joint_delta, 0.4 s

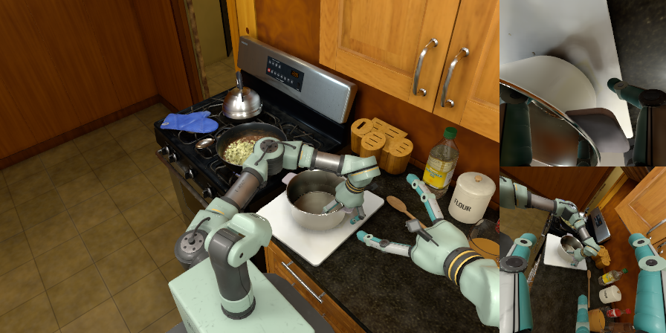R joints 90 49 -21 124 -91 88 -104, 348 -114 465, 30 91 -30, 95 -27 13, 142, tips 0 -82 147, 71 41 147, -71 41 147. L joints 98 27 -102 82 -129 120 -62, 557 213 62, -6 27 -96, 25 -93 -27, 93, tips 0 50 146, 47 -24 147, -53 -28 145. Torso joints 368. Camera -143 -381 1061, 40 65 -65, 80 -59 -9

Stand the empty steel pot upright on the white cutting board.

L500500500500500500500495t500500500i497499500m507502500
